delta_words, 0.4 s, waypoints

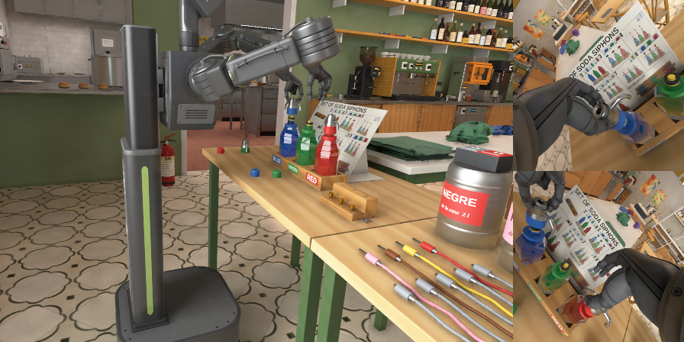R 210 72 1207, 0 100 0, 76 0 66, 44, tips 12 11 104, 20 68 105, 5 68 105, -8 34 55, -18 33 50. L 154 102 1405, 1 100 -1, -93 0 -36, 26, tips 13 -19 104, 20 -57 105, 5 -57 105, -9 -36 47, -18 -35 42. Base. Camera 1123, 1 28 96, 100 -5 0

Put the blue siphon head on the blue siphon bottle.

R right 0 tipaway 0 open 1t500500500i500500500m500500500r500500500l500500500 L down 11 cw 1 close 15t502483496i499510497m500508497r500500500l500500500 B500500500
